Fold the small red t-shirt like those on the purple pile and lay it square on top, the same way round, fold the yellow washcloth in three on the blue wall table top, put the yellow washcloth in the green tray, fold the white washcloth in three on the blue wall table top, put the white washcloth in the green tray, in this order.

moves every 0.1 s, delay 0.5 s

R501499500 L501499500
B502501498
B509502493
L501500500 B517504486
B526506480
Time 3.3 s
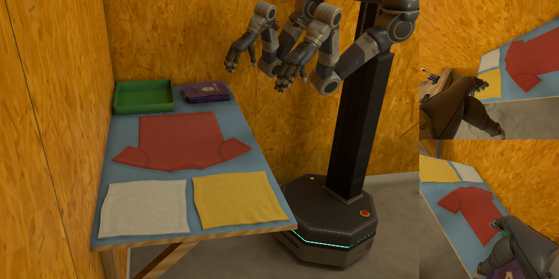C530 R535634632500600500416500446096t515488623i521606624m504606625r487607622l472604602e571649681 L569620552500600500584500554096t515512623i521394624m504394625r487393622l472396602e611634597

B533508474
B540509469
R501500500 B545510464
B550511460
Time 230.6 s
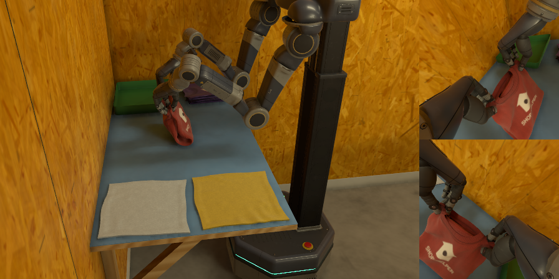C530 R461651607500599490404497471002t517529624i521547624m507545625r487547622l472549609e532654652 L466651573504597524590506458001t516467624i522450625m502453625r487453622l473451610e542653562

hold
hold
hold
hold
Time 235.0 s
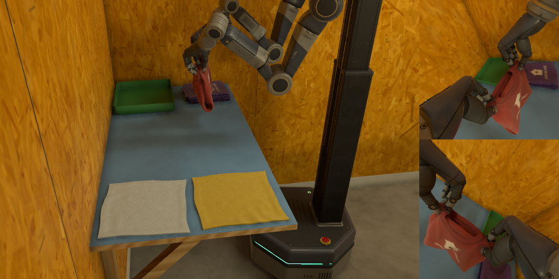C530 R491626639498600491401497488002t516529624i521547624m507545625r487547622l472549609e569630672 L490626605509597524582506443001t517467624i522450626m502453625r487453622l473451610e564628582

hold
R502499500
hold
hold
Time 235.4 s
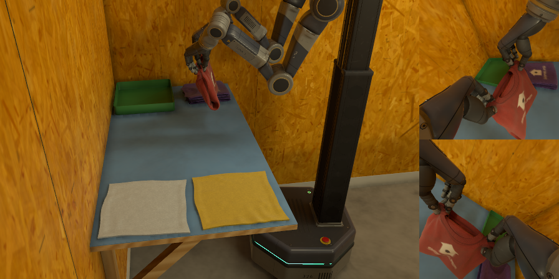C530 R493625640498600491401496488002t516529624i521547624m507545625r487547622l472549609e569630672 L492625605508597524582507443001t517467624i522450626m502453625r487453622l473451610e564628582

hold
hold
hold
hold
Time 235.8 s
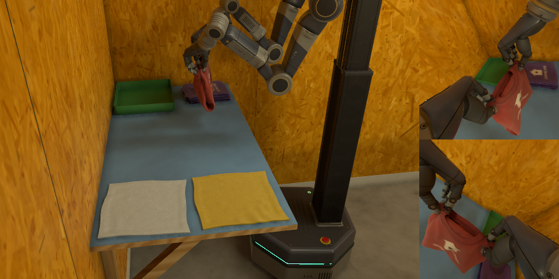C530 R492625640498600491401497488002t516529624i521547624m507545625r487547622l472549609e569630672 L492625605509597524582507443001t517467624i522450626m502453625r487453622l473451610e564628582

hold
hold
hold
hold
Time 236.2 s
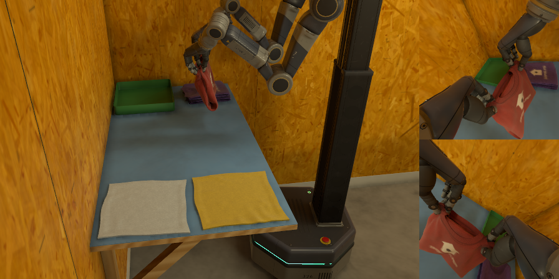C530 R492625639498600491401497488002t516529624i521547624m507545625r487547622l472549609e569630672 L492625605509597524582507443001t517467624i522450626m502453625r487453622l473451610e564628582

R503499506 L504500506
R505499511501501500500 L506499511
R507500514 L508499514501500500500
R507500516 L508499516
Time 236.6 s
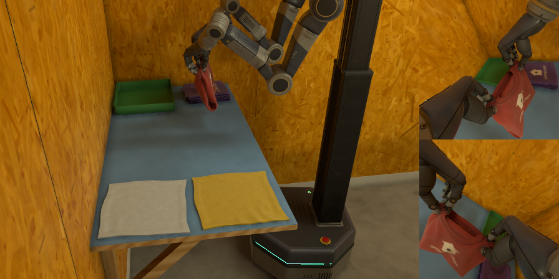C530 R492625640498600491401497488002t516529624i521547624m507545625r487547622l472549609e569630672 L492625605509597524582507443001t517467624i522450626m502453625r487453622l473451610e564628582

R507500518501501499500 L509499518501500499500
R507499519 L509500518
R507499520501501499500 L509500520
R507500521502502499500 L509499521501499500500
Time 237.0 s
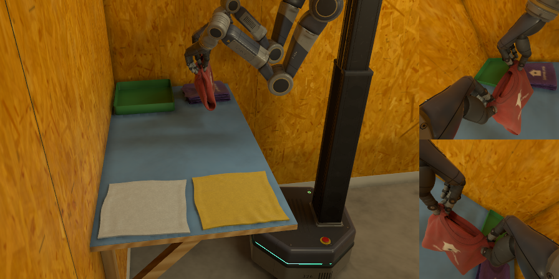C530 R494625643497600492401497489002t516529624i521547624m507545625r487547622l472549609e571630673 L493625608509597524582507443001t517467624i522450626m502453625r487453622l473451610e566629583

R507500522 L510499522
R507500523501501500500 L511500523501500499500
R508500524502502500500 L510500524502500499500
R507500524502502499500 L510500525
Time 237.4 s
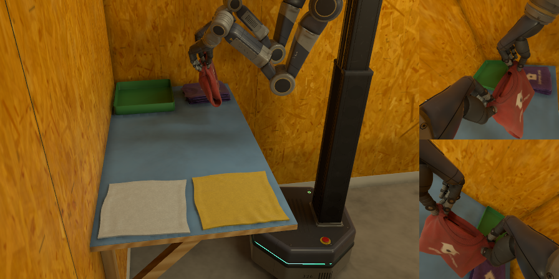C530 R497625652499600493401498490002t516529624i521547624m507545625r487547622l472549609e573631675 L497626618510596525582507443001t517467624i522450626m502453625r487453622l473451610e569630584

R506500525 L510500525501500499500
R506500525501501499500 L510500525501500499500
R507500526502502500500 L509500526501499500500
R506500526502502500500 L509500526501499500500
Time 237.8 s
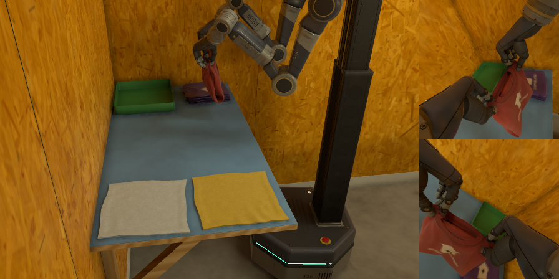C530 R499626661499600495400498492002t516529624i521547624m507545625r487547622l472549609e576632677 L501626627510596527582507444001t517467624i522450626m502453625r487453622l473451610e571631585

R505500526502501499500 L509500527502499499500
R505500527502501498500 L509500528
R504501528502501498500 L509501528501498500500
R503501529502501499500 L509501529501498500500
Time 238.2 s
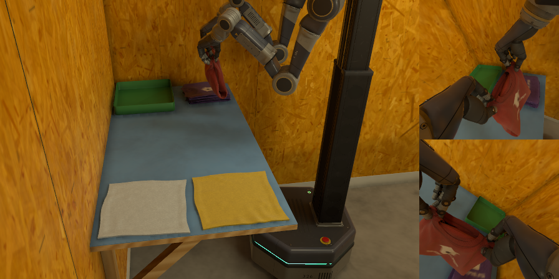C530 R501626672500600497400500494002t516529624i521547624m507545625r487547622l472549609e578633679 L504626638511595528583507444001t517467624i522450626m502453625r487453622l473451610e573631587

R503501528502501499500 L508502528501498500500
R503502526502501499500 L508502526501498500500
R502502523502501499500 L507502524
R502502521502501499500 L506502521501499500500
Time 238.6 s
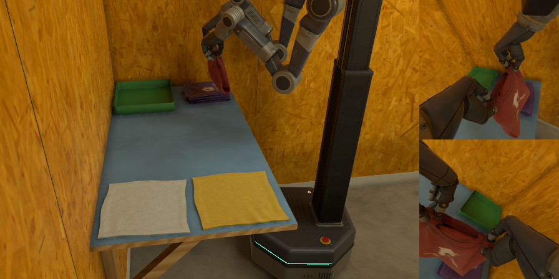C530 R504626685502600500400501496002t516529624i521547624m507545625r487547622l472549609e577633681 L508626651512595530584507446001t517467624i522450626m502453625r487453622l473451610e573630590

R502503517502501499500 L505503517501498499500
R501504513502501499500 L503504514
R501505510 L502506511501499500500
R501507507 L502507507
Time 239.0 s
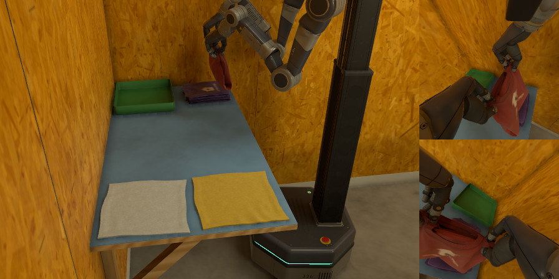C530 R504627697503600502400503498002t516529624i521547624m507545625r487547622l472549609e576632683 L511627664511594531585507448001t517467624i523450626m502453625r487453622l473451610e573629593

R502511504501500500500 L502511504
R502512503 L502512503
R501507501 L502508501
hold
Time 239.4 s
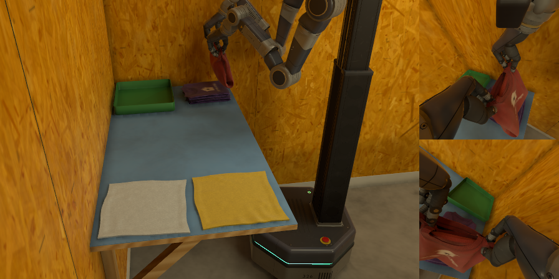C530 R505629705505600505400505499002t516529624i521547624m507545625r487547622l472549609e576632684 L512629672511594532586507450001t517467624i523450626m502453625r487453622l473451610e573629595

R501500499
hold
hold
L501499499
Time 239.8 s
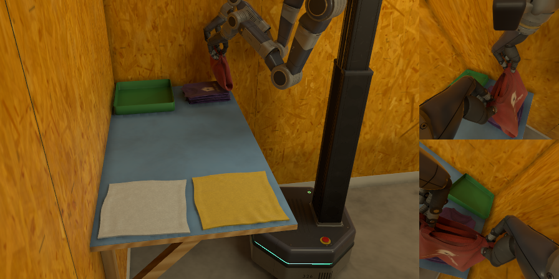C530 R505634707505600505400505499002t516529624i521547624m507545625r487547622l472549609e579633683 L513634674511594533587507451001t517467624i523450626m502453625r487453622l473451610e575630594

R501499498
L501499498
R501498498
hold
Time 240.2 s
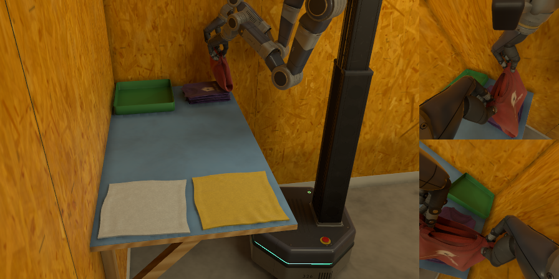C530 R505634707505600505400505499002t516529624i521547624m507545625r487547622l472549609e579633683 L513634674511594533587507451001t517467624i523450626m502453625r487453622l473451610e575630594

R501499499 L501499499
hold
hold
hold
hold
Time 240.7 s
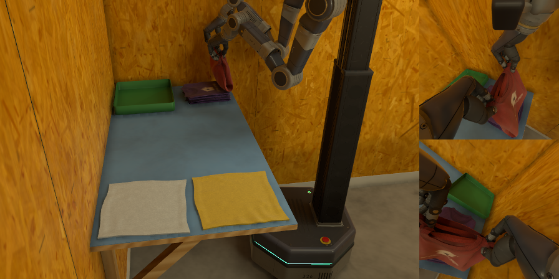C530 R505634707505600505400505499002t516529624i521547624m507545625r487547622l472549609e579633683 L513634674511594533587507451001t517467624i523450626m502453625r487453622l473451610e575630594

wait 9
R501500499
R498503498 L498503498
R495506497 L495506497
R493508497 L492508497
R491509497 L491510496
R489510496 L489510496
R488510496 L488510496
R486510495 L486510495
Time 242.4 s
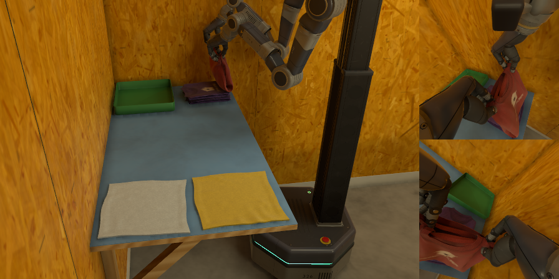C530 R503636707505600505400505499002t516529624i521547624m507545625r487547622l472549609e579633683 L511636674511594533587507451001t517467624i523450626m502453625r487453622l473451610e575630594

R485510495 L485511494
R485510495 L485511495
R486511495 L486511496
R487512496500499501500 L487512496500499501500
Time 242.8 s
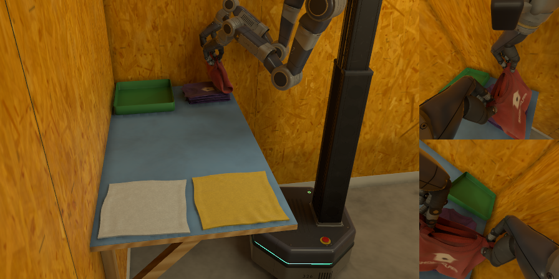C530 R498641705505600505400505499002t516529624i521547624m507545625r487547622l472549609e579633683 L506641672511594533587507451001t517467624i523450626m502453625r487453622l473451610e574630594

R488512496 L488512496500498501500
R489512496500498501500 L489513496500498501500
R490513497500498501500 L490513496500498501500
R491512497500498501500 L491512496500498501500
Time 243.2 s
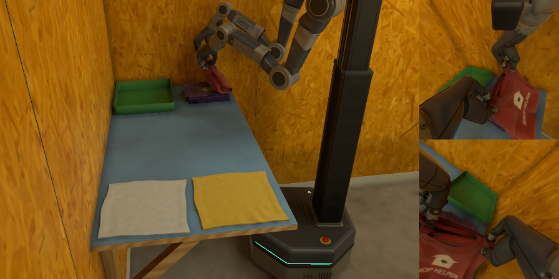C530 R491646703505600505400505499002t516529624i521547624m507545625r487547622l472549609e577633683 L499646671511594533587507451001t517467624i523450626m502453625r487453622l473451610e572629594

R492511497 L492511497500498501500
R494510497500499501500 L494510497500498501500
R495508497500499501500 L496508497
R498504498 L498505498
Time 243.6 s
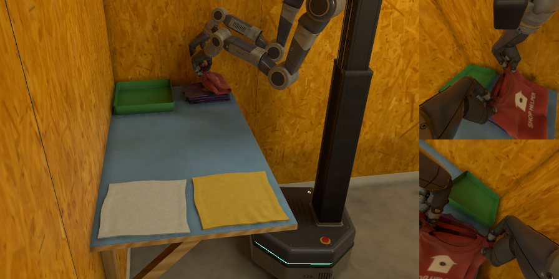C530 R485653702504600505400504496002t516529624i521547624m507545625r487547622l472549609e576632683 L493653669509594533588508453001t517467624i523450626m502453625r487453622l473451610e571629593

hold
hold
hold
R499503499500499499500 L499503499499499500500
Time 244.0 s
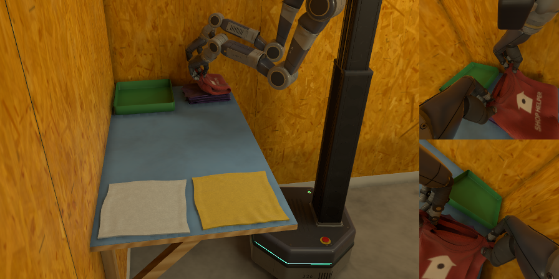C530 R482657701503600505400504494002t516529624i521547624m507545625r487547622l472549609e576632683 L490657668508594533589508455001t517467624i523450626m502453625r487453622l473451610e570629593

R496507498500499498500 L497507498
R494510498500499498500 L495510498499500499500
R494512498500499498500 L494512498498499498500
R494513498499499497500 L494513498
R494514497499498497500 L494513498499499499500
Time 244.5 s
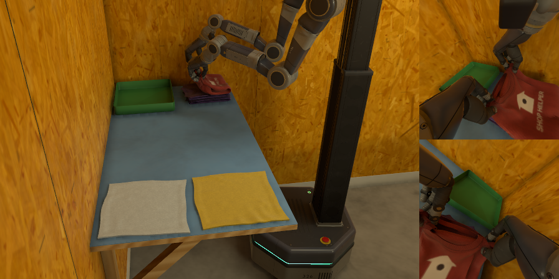C530 R482657701503600505400504494002t516529624i521547624m507545625r487547622l472549609e575632683 L490657668507594533589509455001t517467624i523450626m502453625r487453622l473451610e570628593

R494515497500498496500 L494515497498499497500
R494515498501498496500 L495515497497499497500
R495514498501498496500 L495514498497499497500
R496513498501498496500 L496513499497499497500
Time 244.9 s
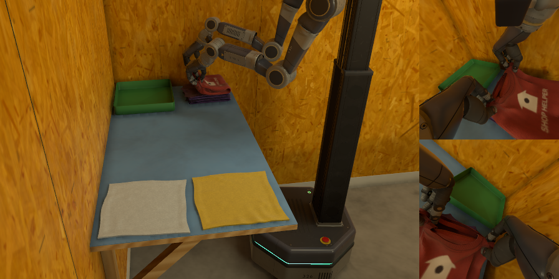C530 R479664701508600504401508492002t516529624i521547624m507545625r487547622l472549609e572631683 L487663668509595530590505456001t517467624i523450626m502453625r487453622l473451610e568627594

R497512498500499496500 L497510499498499497500
R499509499500499497500 L499509499498500497500
R500504499 L500505499499500499500
hold
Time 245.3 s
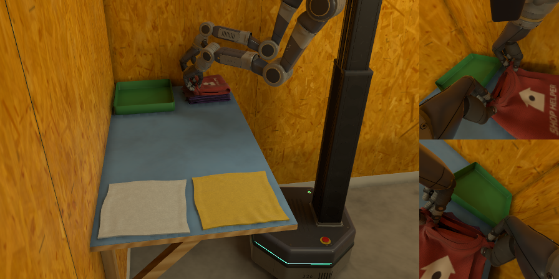C530 R476671700514599505402515489002t516529624i521547624m507545625r487547622l472549609e568629684 L484671667513595527591499458001t517467624i523450626m502453625r487453622l473451610e565625596

R501500499
hold
hold
hold
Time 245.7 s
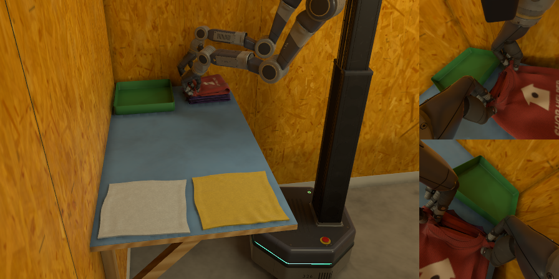C530 R475675700519598506403519487002t516529624i521547624m507545625r487547622l472549609e565628684 L483674667517595524591495458001t517467624i523450626m502453625r487453622l473451610e562623598

hold
hold
hold
hold
hold
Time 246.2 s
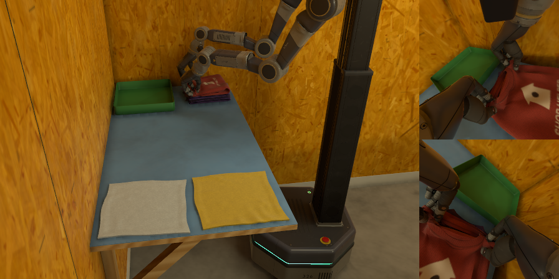C530 R475675700518598506403519487002t516529624i521547624m507545625r487547622l472549609e565628684 L483674667516596525591495458001t517467624i523450626m502453625r487453622l473451610e562623598

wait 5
R500499499t502531488i498485492m498493496r500501500l500501501 L500500498t502467486i496518491m503508495r500499500l499499500
R498499499500500501500t501521493i499496497m497501498r500507500l499506501 L499500498t501479493i498505498m502500498r500493500l498493501
R497499499500500502500t499507499i500509501m497514500r500512501l499512501 L498499498501501501500t499496498i499493500m500486501r500488501l498483501
R498498499500500502500t499498501i501516501m498515501r500514500l501516500 L497498499t498505500i499487500m499488500r500487500l500485500
R498498499500500502500i500515500m499513500r500508499l501513500 L498498499t498508500i499486500m500487499r501492499
R498498498500500502500t499494501i500511499m499509500r500508499l501506499 L498498498500500502500t498508501i499489499m500492499r500492499l502495499
R499498498500500502500t500498500i500504500m499505500r500505500l500502499 L498498498i499497499m500496500
R499498499500500502500i500500501m500502501 L499498498501501501500t499503500
R499498499i500499500 L500498499i500502500
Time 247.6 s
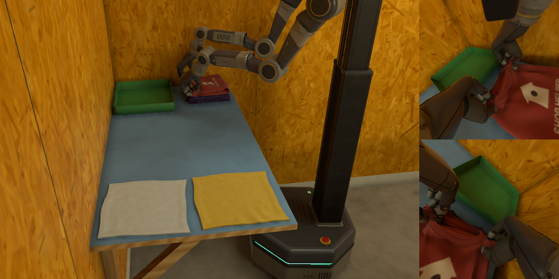C530 R474674699517598506402517487007t516533623i521554625m505555624r487556622l471558610e565628684 L482674666516595525590496457006t517465624i522444626m504444626r487444622l471439611e562623598

Ri500499500 Lt500499500
Li500499500r500502500l500503500
Lt501494499i500501499m500502499r500505500l500505500
Lt501490498i500504499m500503499l500505500
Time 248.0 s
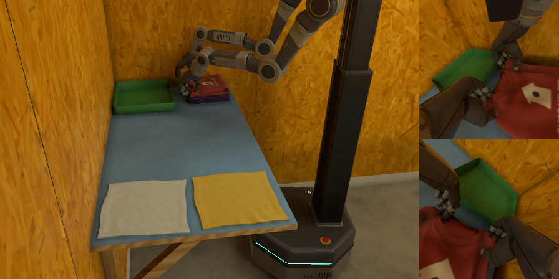C530 R472674699514599505402514487024t515528624i521567626m504566625r487566621l472567609e565628684 L480674666515596525590498457025t515474624i521433625m504434625r487434621l473432609e561623597

hold
R499499499500500501500 L498499499500500501500t500495499i500502500
R496498498500500502500 L495498499t500499500m500501500r500502500l500501500
R493497497499500503500 L493497499501501501500t499501500l500501500
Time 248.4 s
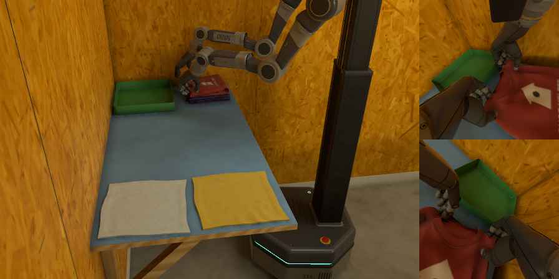C530 R472674699514599505402514487023t515528624i521566626m504566626r487566622l472568609e565628684 L480674666515596526590498457023t515472624i521434625m504435625r487436621l473435609e561623597

R492497496499500504500 L491497499501501502500t499502501l500502500
R490497497500500504500 L490498498501501502500t499502501i500499501r500501500
R489498497500500504500 L489497498501501502500t500502501
R487499495500500504500 L487499497501500502500r500501500
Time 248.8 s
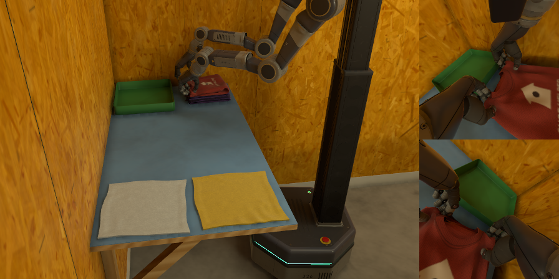C530 R472674699513599505402513487023t515528624i521566626m504566626r487566622l472568609e565628684 L479673666514596525590498457013t516465623i521438624m504437625r487439621l473438609e560623598

R486500495500499503500 L485499497501501502500i500501500m500501501r500501500l500501500
R486498495500499503500 L486499497501501502500t500503500i500499500m500498501r500496500l500497500
R488498496499499503500 L487498497501501502500i500498500m500497500r500492500l500493500
R493497497t500501500 L492498497m500497500l500493500
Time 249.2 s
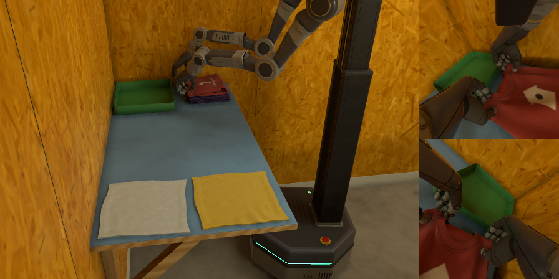C530 R467673698507600504401508487023t515528624i521566626m504566626r487566622l472568609e563627684 L475673666512596526589501455016t515468624i521437625m504438625r487441621l473440609e557620598

R498496499500500501500 L497496497501501501500
R500493499500500502500 L500493497502501501500
R500489499 L500489497501501501500
R501487499 L501487497501501500500
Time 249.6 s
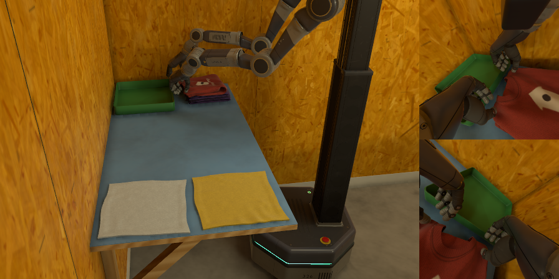C530 R460673696503600504401503486023t515527624i521566626m504566626r487566622l472568609e560625684 L468673665510596527589504454019t515470624i521436625m504437625r487439621l473438609e552617599

R501485499 L501486497501502500500
R501486499 L502487497
R501487499500500501500 L503488497
R501491499 L503492498
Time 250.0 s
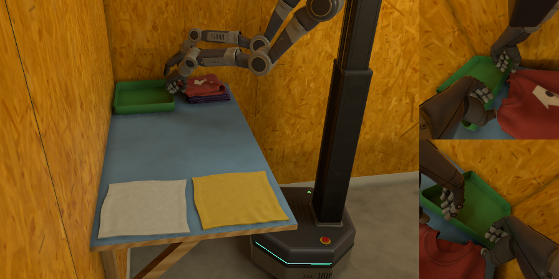C530 R458671696500600503401501485023t515528624i521566626m504566626r487566622l472568609e559625684 L466670664509595529588506453022t515471624i521435625m504435625r487434621l473433609e552617598

hold
hold
L500499499
hold
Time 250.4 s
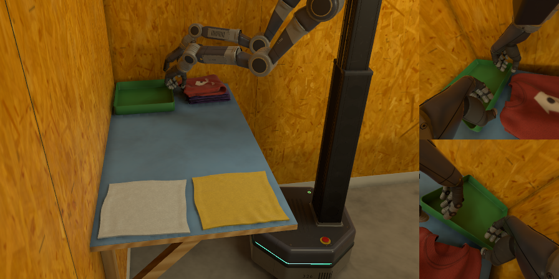C530 R458665696500600503401500485023t515528624i521566626m504566626r487566622l472568609e559625684 L466665663509595530587507451022t515471624i521435625m504435625r487434621l472432609e553617597

R500497499 L503497497501501501500
R500493498500500501500 L510494492500504503500
R499489496500501502500 L516491487500506504500
R499486495500501502500 L520488485500507505500
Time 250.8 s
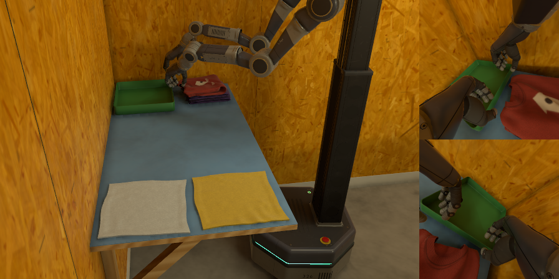C530 R458664696499600503401500485023t515528624i521566626m504566626r487566622l472568609e559625684 L466664663510595529587506451022t515471624i521435625m504435625r487434621l472432609e552617597

R498484496499501502500 L523487484499509506500e519514490
R497483496499501503500 L524486485499510506500
R497482496499501503500 L525486488499510506500
R497481495499501503500 L524485492499511507500
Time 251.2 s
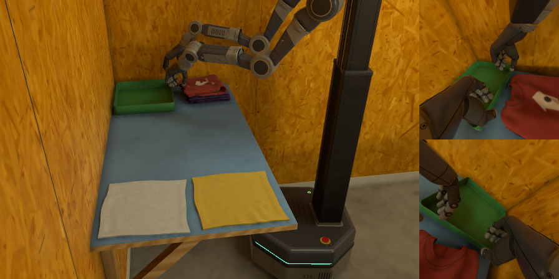C530 R458662695498600503401499486023t515528624i521566626m504566626r487566622l472568609e559625684 L469662661508595529585509448022t515471624i521435625m504435625r487434621l472432609e556621595

R497480495499501503500 L524485497500511508500
R497480495500501503500 L523485502502512507500
R497480495500501503500 L523485506504512507500
R497479494499502503500 L524485508505512507500
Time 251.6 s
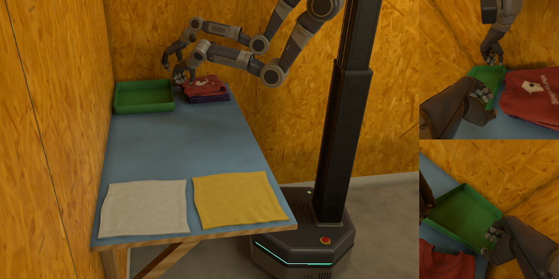C530 R456655694495600502401495487023t515528624i521566626m504566626r487566622l472568609e558624684 L478656655502596527576516437022t515471624i521435625m504435625r487434621l472432609e565627589

R497479495499502504500 L525486509505512506500
R497480495499501504500 L526486510504511506500
R497481495499501503500 L527487512504511507500
R497481495499501503500 L527488513504511506500
